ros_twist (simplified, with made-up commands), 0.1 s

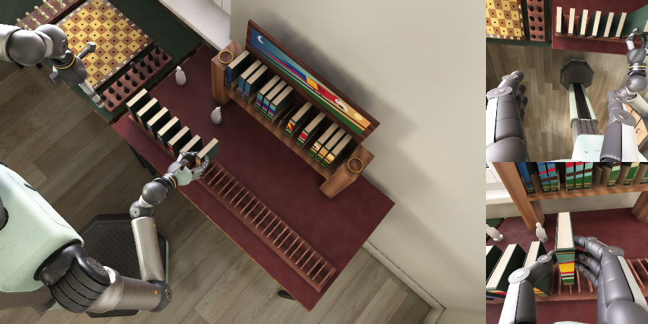R 576 -129 186, 91 -1 -42, 0 -100 0, 19, tips 0 -20 144, 23 17 147, 0 17 147, -23 16 146. L 434 191 507, 0 0 -100, 0 -100 0, 126, tips 0 76 145, 23 -74 147, 0 -74 147, -23 -74 147. Base. Camera 302 -487 1552, 26 16 -95, 67 -74 6

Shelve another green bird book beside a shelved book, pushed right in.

right_twist: {linear: {x: 0.148, y: -0.138, z: 0.111}, angular: {x: 0.00, y: 0.00, z: 0.00}}
right_gripper: {position: 0.004}
right_thumb: {thumb_x: 0.000, thumb_y: 0.000, thumb_z: 0.000}
right_index: {index_x: 0.000, index_y: 0.000, index_z: 0.000}
right_middle: {middle_x: 0.000, middle_y: 0.000, middle_z: 0.000}
right_ring: {ring_x: 0.000, ring_y: 0.000, ring_z: 0.000}
left_twist: {linear: {x: 0.000, y: 0.000, z: 0.000}, angular: {x: 0.00, y: 0.00, z: 0.00}}
left_gripper: {position: 0.126}
left_thumb: {thumb_x: 0.000, thumb_y: 0.000, thumb_z: 0.000}
left_index: {index_x: 0.000, index_y: 0.000, index_z: 0.000}
left_middle: {middle_x: 0.000, middle_y: 0.000, middle_z: 0.000}
left_ring: {ring_x: 0.000, ring_y: 0.000, ring_z: 0.000}
cmd_vel: {linear: {x: 0.000, y: 0.000}, angular: {z: 0.00}}
